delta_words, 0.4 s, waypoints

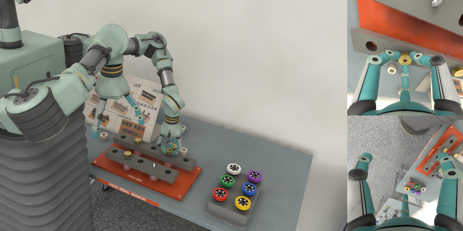R -143 525 824, 0 100 0, 45 0 89, 142, tips 0 -82 147, 71 41 147, -71 41 147. L 39 876 1159, 0 100 0, -93 0 -36, 24, tips 0 20 146, 18 -9 145, -17 -9 146. Base. Camera 971, 3 52 86, 100 -6 0

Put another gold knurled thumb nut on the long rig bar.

R right 0 tipaway 0 L down 1 cw 26 open 5t500503500i503499500m497498500 B500500500
